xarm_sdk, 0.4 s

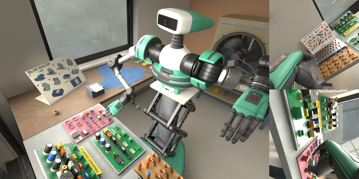R 389 -207 48, 25 -59 -77, 94 34 4, 18, tips 15 24 125, 15 70 126, 6 44 70, -10 40 62, -22 40 56. L 296 420 394, 0 -1 -100, -100 0 0, 96, tips 15 12 123, 21 -106 124, 4 -106 125, -13 -107 122, -28 -104 102. Base. Camera 775 449 783, -56 -60 -57, -73 69 0
right.set_servo_cartesian([388.8, -207.2, 47.9, 177.2, 39.5, 108.4])
right.set_gripper_position(161)
right.move_thumb(14.9, 23.9, 124.7)
right.move_index(15.5, 69.6, 125.5)
right.move_middle(6.5, 44.5, 70.5)
right.move_ring(-10.1, 39.9, 62.1)
right.move_little(-21.6, 39.6, 55.9)
left.set_servo_cartesian([296.5, 419.9, 393.6, 179.9, -0.4, -89.9])
left.set_gripper_position(850)
left.move_thumb(15.1, 12.0, 123.1)
left.move_index(21.1, -105.7, 124.2)
left.move_middle(4.0, -106.2, 125.3)
left.move_ring(-12.5, -106.9, 121.5)
left.move_little(-28.1, -104.4, 102.2)
base.move(0.0, 0.0, 0.0)

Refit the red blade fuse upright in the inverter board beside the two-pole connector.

right.set_servo_cartesian([383.7, -208.3, 47.1, 173.9, 44.1, 123.0])
right.set_gripper_position(157)
right.move_thumb(15.1, 24.0, 124.7)
right.move_index(15.4, 69.2, 125.1)
right.move_middle(6.5, 44.5, 72.4)
right.move_ring(-10.1, 39.9, 65.5)
right.move_little(-21.7, 39.5, 58.2)
left.set_servo_cartesian([296.6, 419.9, 393.6, 180.0, -0.4, -89.9])
base.move(-0.1, 0.0, 0.0)
